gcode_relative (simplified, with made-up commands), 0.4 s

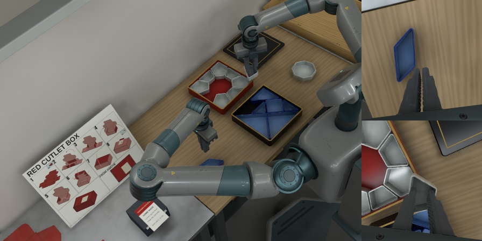R 618 -87 981, 0 0 -100, -39 -92 1, 22. L 435 306 973, 2 0 -100, 100 9 2, 5. Base. Camera -387 722 2419, 55 -23 -80, -56 -81 -15

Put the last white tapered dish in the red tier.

T1 G91 G1 X31.7 Y103.7 Z-1.7 A-0.1 B0.2 C17.9 S25.3
T2 G91 G1 X-18.2 Y11.9 Z-17.8 A0.0 B0.0 C-2.8 S7.4
